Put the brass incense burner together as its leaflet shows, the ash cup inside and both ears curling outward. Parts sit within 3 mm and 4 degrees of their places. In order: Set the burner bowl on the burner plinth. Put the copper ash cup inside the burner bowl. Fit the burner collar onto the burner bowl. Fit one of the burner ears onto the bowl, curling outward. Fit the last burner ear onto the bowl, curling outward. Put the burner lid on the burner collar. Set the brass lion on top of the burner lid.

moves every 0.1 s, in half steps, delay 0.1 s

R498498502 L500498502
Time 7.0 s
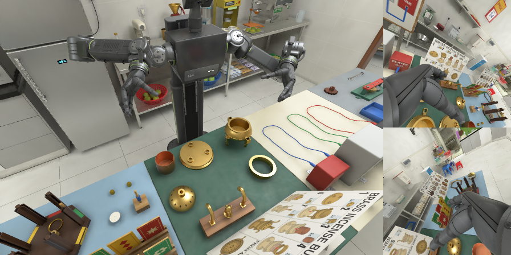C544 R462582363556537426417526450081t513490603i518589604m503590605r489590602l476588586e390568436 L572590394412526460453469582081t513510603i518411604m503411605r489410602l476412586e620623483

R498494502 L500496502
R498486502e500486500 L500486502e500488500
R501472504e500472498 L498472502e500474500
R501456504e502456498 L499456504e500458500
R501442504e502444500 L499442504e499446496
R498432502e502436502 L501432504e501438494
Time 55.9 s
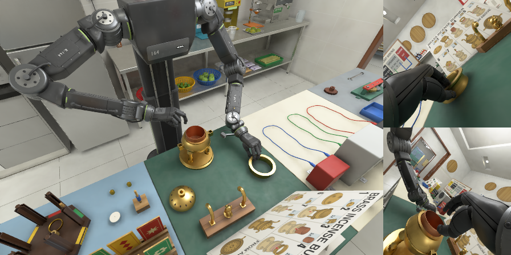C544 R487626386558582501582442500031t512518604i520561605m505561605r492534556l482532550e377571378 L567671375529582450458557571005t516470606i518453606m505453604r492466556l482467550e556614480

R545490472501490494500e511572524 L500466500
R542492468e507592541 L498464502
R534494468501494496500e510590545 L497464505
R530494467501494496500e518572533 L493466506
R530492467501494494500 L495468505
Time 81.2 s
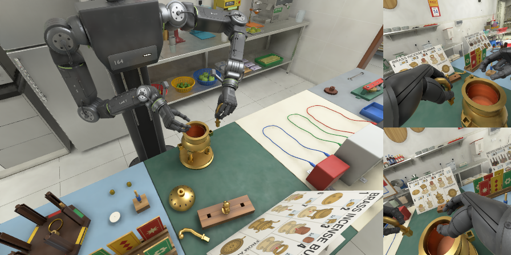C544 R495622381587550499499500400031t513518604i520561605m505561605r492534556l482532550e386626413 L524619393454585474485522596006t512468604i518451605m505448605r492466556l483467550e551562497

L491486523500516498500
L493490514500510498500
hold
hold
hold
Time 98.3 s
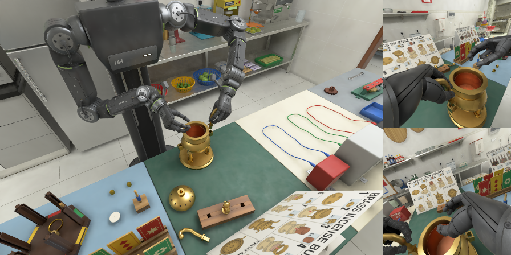C544 R494622381587550499499500400031t513518604i520561605m505561605r492534556l482532550e386626413 L520626396445583488489507599005t513468604i518452604m505449604r492466556l483467550e551569494

L512438510
L508448508
L505466505
hold
hold
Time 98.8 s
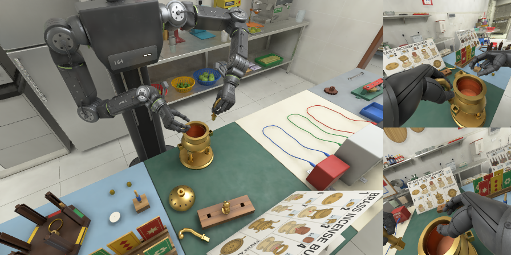C544 R494622381587550499499500400031t513518604i520561605m505561605r492534556l482532550e386626413 L522617397445583488489508599005t513468604i518452604m505449604r492466556l483467550e552563496

hold
hold
L489512496
L482528494502498498500
L477544489501498496500
L477552489501496496500
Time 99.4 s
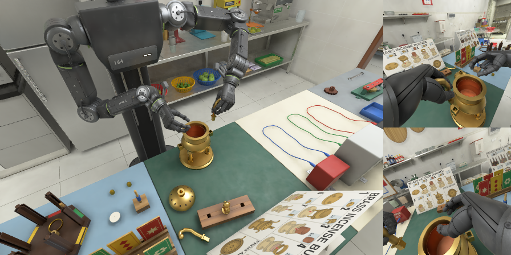C544 R494622381587550499499500400031t513518604i520561605m505561605r492534556l482532550e386626413 L521618397445583488489507599005t513468604i518452604m505449604r492466556l483467550e552564496

L479552490501498496500
L487548495
L491542498
L494534499
L496522501
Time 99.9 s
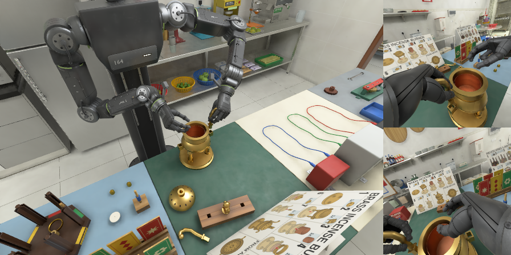C544 R494622381587550499499500400031t513518604i520561605m505561605r492534556l482532550e386626413 L518629395447584488488507599005t513468604i518452604m505449604r492466556l483467550e551572493

hold
hold
L498500500
hold
hold
hold
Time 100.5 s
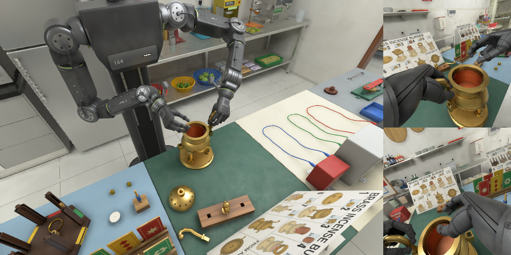C544 R494622381587550499499500400031t513518604i520561605m505561605r492534556l482532550e386626413 L518632395447584488488507599005t513468604i518452604m505449604r492466556l483467550e550573493

L498500502
L498504502
L498506502
L498508500
L498506500
L496506501
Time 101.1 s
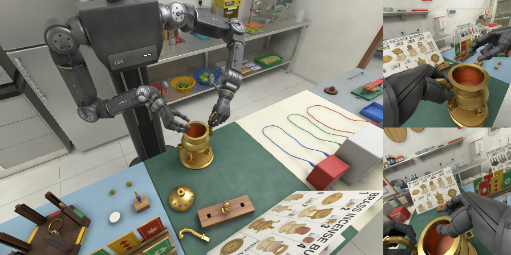C544 R494622381587550499499500400031t513518604i520561605m505561605r492534556l482532550e386626413 L518633395447584488488507599005t513468604i518452604m505449604r492466556l483467550e550573492

L496508501
L496510501
L496512501
L496512501
L496514501
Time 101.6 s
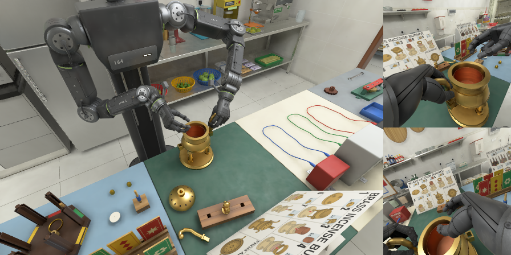C544 R494622381587550499499500400031t513518604i520561605m505561605r492534556l482532550e386626413 L518635395447584488488507599005t513468604i518452604m505449604r492466556l483467550e550575492

L496514501
L496512499
L496510499
L494506499
hold
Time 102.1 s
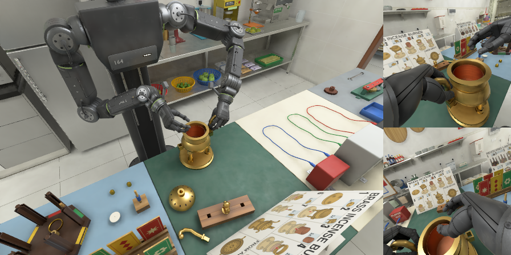C544 R494622381587550499499500400031t513518604i520561605m505561605r492534556l482532550e386626413 L518638395447584488488507599005t513468604i518452604m505449604r492466556l483467550e549576492

hold
hold
Lt499491497i500503499m500506498
Lt500497499i500501500m500502499
Lt500501500i500499500m500499500
Lt500501500i500498500m500499500
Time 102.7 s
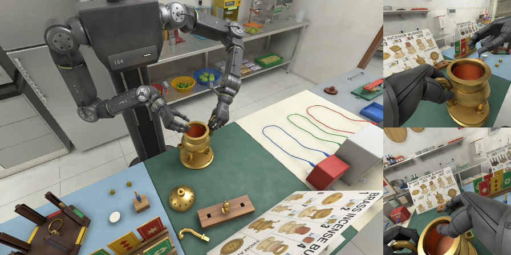C544 R494622381587550499499500400031t513518604i520561605m505561605r492534556l482532550e386626413 L518638395447584488488507599007t513470605i518451605m505448604r492466556l483467550e549576491

Lt500501500i500498500m500498500
L498500500t500502500i500497500m500498500
L504498501498500500500t500507499i500494500m500494500
L511494504t500511500i501490501m500490501
L515482505t500510500m500493501
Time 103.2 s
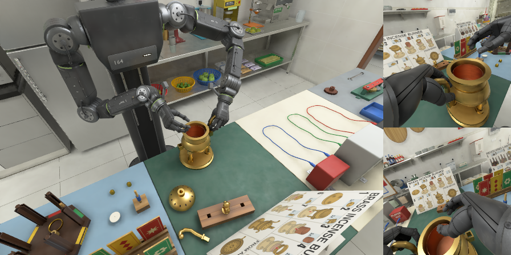C544 R494622381587550499499500400031t513518604i520561605m505561605r492534556l482532550e386626413 L518638395447584488488507599017t513474604i518446605m505444604r492466556l483467550e549577491

L518468506m500497501
L520448506i501498500
L520432506
L520422506
L518420506
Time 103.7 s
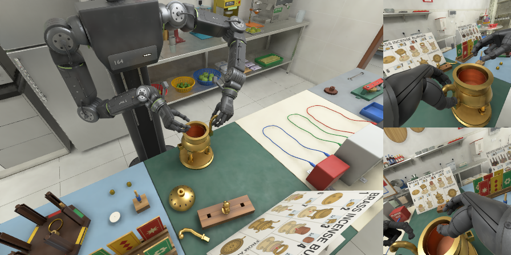C544 R494622381587550499499500400031t513518604i520561605m505561605r492534556l482532550e386626413 L523630396447584487488508599031t513482604i519439605m505439605r492466556l483467550e550572494

L513428503
L509440502
L502462502r500500499
hold
L498492500
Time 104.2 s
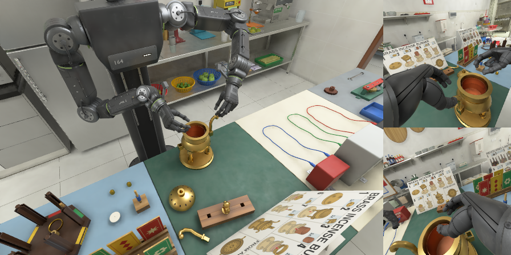C544 R494622381587550499499500400031t513518604i520561605m505561605r492534556l482532550e386626413 L525618396447584487488508599031t513482604i520439605m505439605r492466556l483467550e552564496

hold
hold
hold
L508494492503500493500
L524490480505498485500
L543490464506496472500
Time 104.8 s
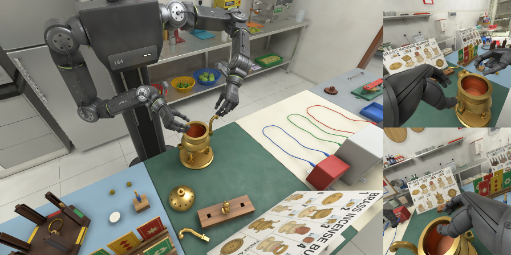C544 R494622381587550499499500400031t513518604i520561605m505561605r492534556l482532550e386626413 L527617395449585488488507599031t513482604i520439605m505439605r492466555l483467550e552564495

L563492451508494463500
L578498438509494455500
L589506429510492453500
L598518423511492448500e506546417
L601530420511492448500
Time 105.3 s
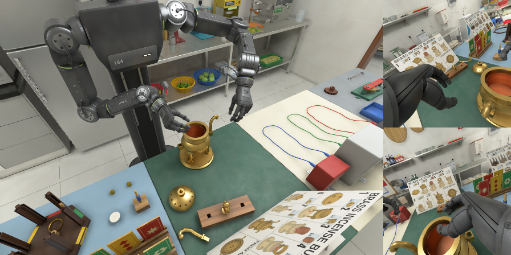C544 R494622381587550499499500400031t513518604i520561605m505561605r492534556l482532550e386626413 L543618384474596492486504599031t513482604i520439605m505439605r492466555l483467550e553572485

L599540421511492446500
L596546424511492446500
L591554429513492446500
L585560432513492446500
L575562440511492448500
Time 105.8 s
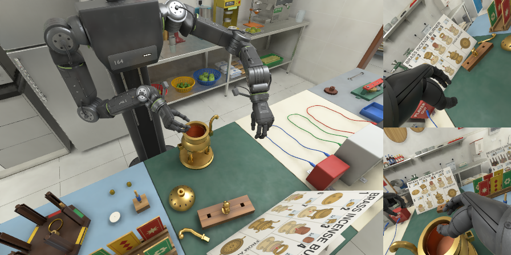C544 R494622381587550499499500400031t513518604i520561605m505561605r492534556l482532550e386626413 L563628369508600500482502598031t513482604i520439605m505439605r492466555l483467550e552580467

L564560447509494455500
L547552461506496464500
L533538472504498472500
L517524484502498481500
hold
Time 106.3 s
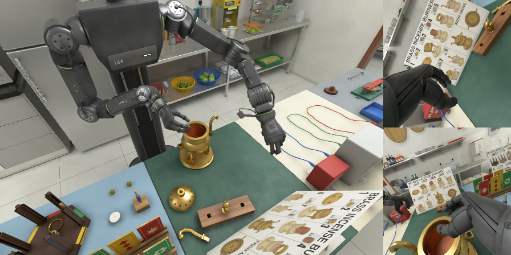C544 R494622381587550499499500400031t513518604i520561605m505561605r492534556l482532550e386626413 L574637361530595505480501598031t513482604i520439605m505439605r492466555l483467550e548585456

hold
hold
hold
hold
B500501494
B499504482
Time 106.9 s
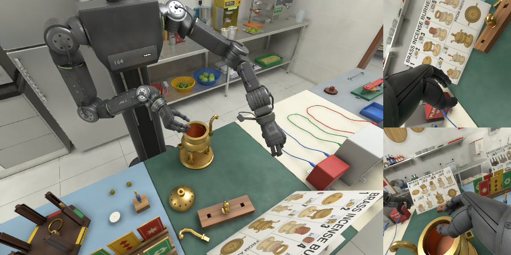C544 R494622381587550499499500400031t513518604i520561605m505561605r492534556l482532550e385626413 L574638361532594505479502598031t513482604i520439605m505439605r492466555l483467550e548586455

B498507468
B497509456
B496511446
B495514436
B495516428
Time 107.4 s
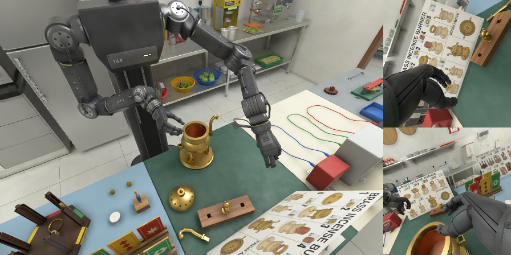C544 R487622376586550488487500401031t513518604i520561605m505561605r492534556l482532550e383626421 L564638347533594501491502600031t513482604i520439605m505439605r492466555l483467550e549586443

B496517423
B496517420
B495517419
L498498500 B495517420
B495516424
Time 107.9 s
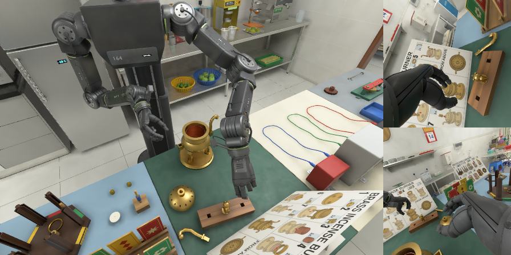C544 R468622368579550463458500409031t513518604i520561605m505561605r492534556l482532550e382626444 L532638317532595492521502598031t513482604i520439605m505439605r492466555l483467550e546586411

B496515430
B496513439
B497511449
B497508460
B498506472
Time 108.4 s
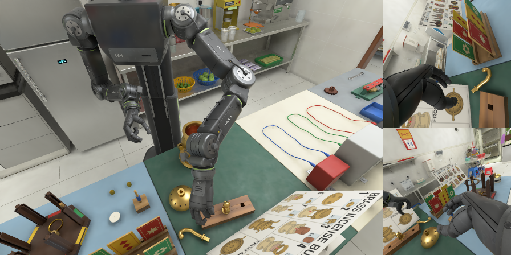C544 R454622366569550448440500420031t513518604i520561605m505561605r492534556l482532550e385626457 L506638303529594485541502591031t513482604i520439605m505439605r492466555l483467550e540586395

B499503486
hold
hold
B500500500
Lt500502500i500498500m500502500
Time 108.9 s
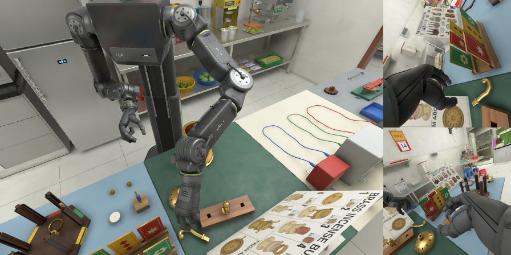C544 R450622366566550444436500423031t513518604i520561605m505561605r492534556l482532550e386626460 L499638300528594484546502589031t513482604i520439605m505439605r492466555l483467550e538586390

Lt500509501i499490501m499512493
Lt500518501i496480501m499523477
Lt500524499i494477499m500522468
Lt500520498i495483497m501510470
Li498491498m501501483
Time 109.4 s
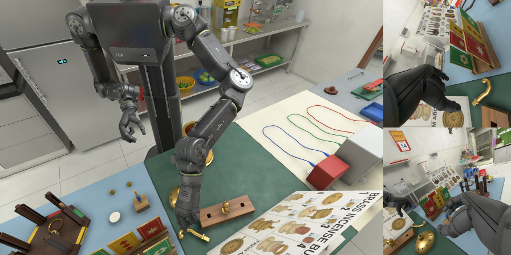C544 R450622366566550444436500423031t513518604i520561605m505561605r492534556l482532550e386626460 L499638300528594484546502589046t513499606i516419607m504461583r492466555l483467550e538586390

Li499497499m501501492
Lm500501495
hold
L498500502t500493501i499503501
L498512502t500489499i499508501
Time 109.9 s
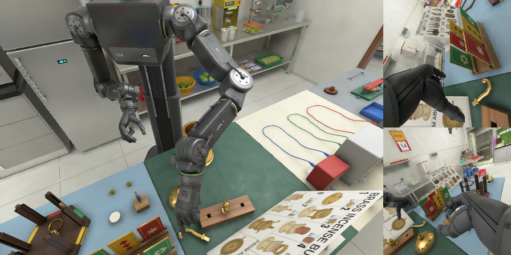C544 R450622366566550444436500423031t513518604i520561605m505561605r492534556l482532550e386626460 L499638300528594484546502589061t513511603i513411604m505464563r492466555l483467550e538586390

L498526502t500486493i499512496
L498536502t500487487i500511491
L498540502t500490488i500511486
L501542504t501490493i501510491
L501542504t501490497i501510495
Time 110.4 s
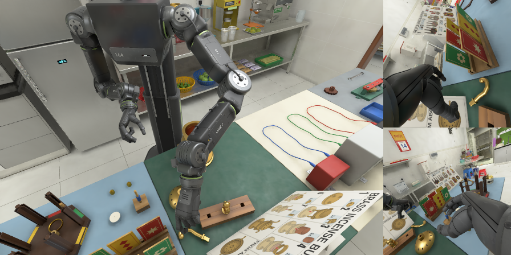C544 R450622366566550444436500423031t513518604i520561605m505561605r492534556l482532550e386626460 L499643300528595484546502589033t513491593i513428596m505464563r492466555l483467550e536588390

L501542504i501510499
L498542502t500497500i501505500
L498542502i501505500
L498542502
L498542502t500499500
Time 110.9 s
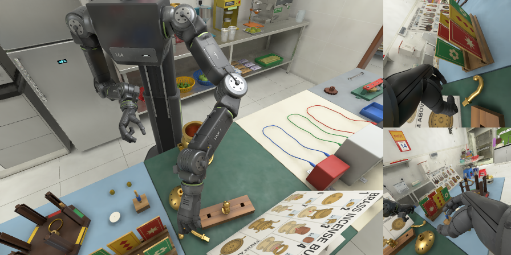C544 R450622366566550444436500423031t513518604i520561605m505561605r492534556l482532550e386626460 L499653300528594484546502589017t514482591i514441592m505464563r492466555l483467550e533592391

L501542504t501496500
L501542504t500499499i500502499
L499542504t500495498i501506498m500500498r500500498l500500498
L498542502t500500499i500501500m500500499r500501500l499500500
L500542502t500495499i500504499m500500499r500500499l500500499
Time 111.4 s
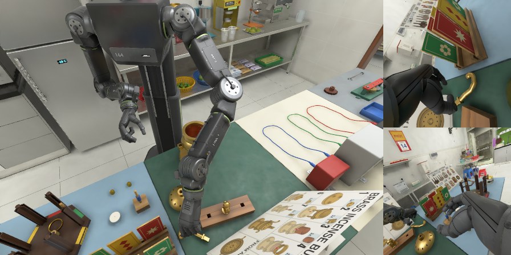C544 R450622366566550444436500423031t513518604i520561605m505561605r492534556l482532550e386626460 L500661300528595484546502589011t514479590i515446590m505464561r492466554l483467549e529595391

L498538502t500500501i499497501m500500501r500500501l500500501
L500534502
L498522502
hold
hold
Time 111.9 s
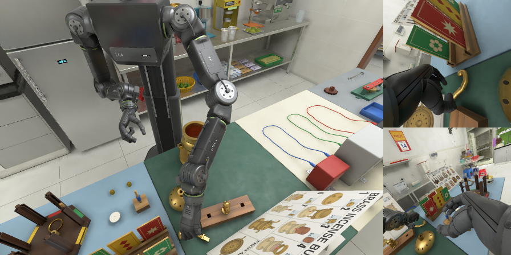C544 R450622366566550444436500423031t513518604i520561605m505561605r492534556l482532550e386626460 L500668300528595484546502589012t514478590i514443591m505464562r492466555l482467550e526597391

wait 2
L498500502
L497506503
L497510503
L497512503500502500500
L497512503
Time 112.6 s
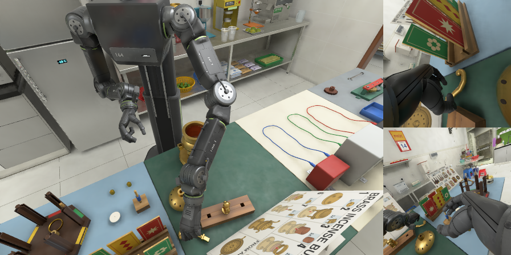C544 R450622366566550444436500423031t513518604i520561605m505561605r492534556l482532550e386626460 L500670300528594484546502589012t514478590i514443591m505464562r492466555l482467550e525597391

L497512503
L497512503
L497514503
L495514503
L495514503
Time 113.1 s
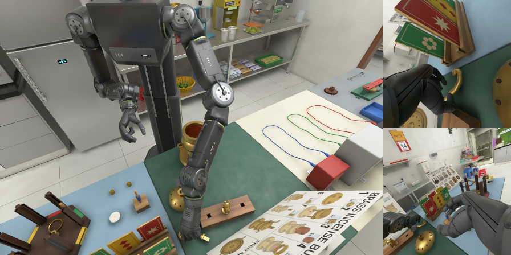C544 R450622366566550444436500423031t513518604i520561605m505561605r492534556l482532550e386626460 L499673300528595483546502589012t514478590i514443591m505464562r492466555l482467550e523598390

L497514503
L498512502
L498512502
L498512502
L498510502
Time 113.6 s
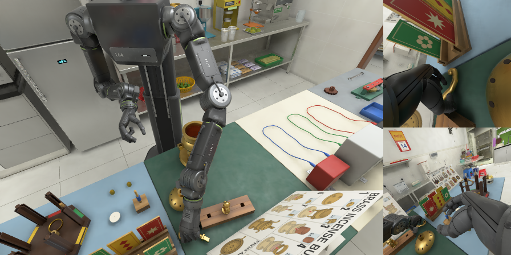C544 R450622366566550444436500423031t513518604i520561605m505561605r492534556l482532550e386626460 L499676300528595483546502589012t514478590i514443591m505464562r492466555l482467550e521599390

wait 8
L498496502
hold
hold
hold
hold
